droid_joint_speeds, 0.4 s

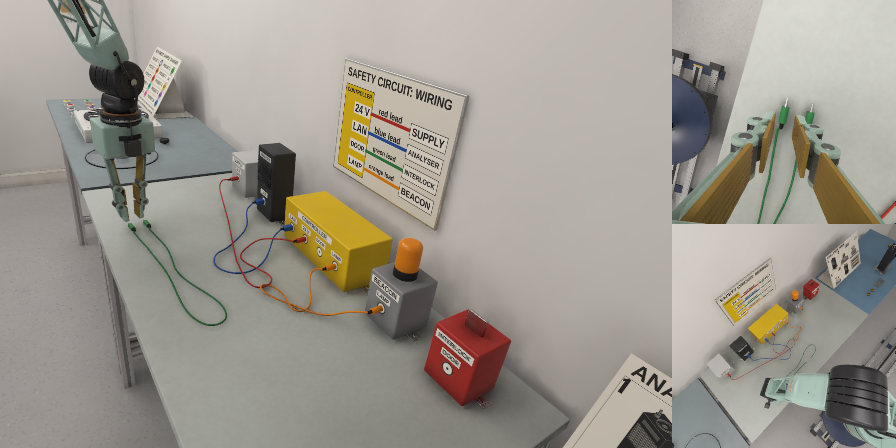R joints -1 29 124 4 25 -73, 641 19 63, 2 3 -100, 94 -34 1, 26. Torso joints 49. Base. Camera -106 -872 626, 82 34 -46, 43 -90 11

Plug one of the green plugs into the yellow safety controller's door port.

[0.00, 0.08, 0.03, 0.02, -0.11, 0.07, 0.85, 0.000, 0.000, 0.000, 0.000]
